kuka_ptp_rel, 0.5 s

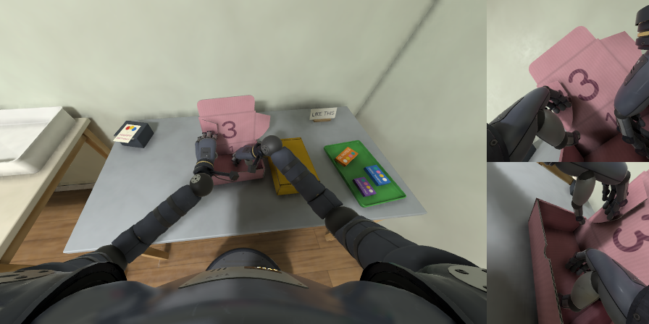R joints 29 12 -40 89 40 -68 -20, 524 1 777, 1 0 -100, 52 86 0, 54, tips 15 12 124, 21 81 125, 4 81 125, -12 81 122, -27 83 110. L joints 11 26 -44 112 -45 -54 70, 564 121 877, 71 2 -70, -70 -2 -71, 51, tips 15 -13 124, 22 -79 125, 4 -80 125, -13 -81 122, -28 -83 110. Torso joints 691. Base. Head 0 55. Camera 119 -1 1392, 58 0 -82, 0 -100 0

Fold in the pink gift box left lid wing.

R: PTP_REL {A1 -0.01, A2 0.03, A3 0.03, A4 -0.09, A5 0.09, A6 0.08, A7 -0.10}
R: GRIP(36.8)
R: SET_thumb({thumb_x 0.2, thumb_y 0.3, thumb_z 0.0})
R: SET_middle({middle_x 0.0, middle_y -1.3, middle_z 0.8})
L: PTP_REL {A1 -2.02, A2 5.52, A3 -0.38, A4 10.96, A5 12.83, A6 -6.05, A7 -8.21}
L: GRIP(52.9)
L: SET_index({index_x -0.6, index_y -0.9, index_z -0.1})
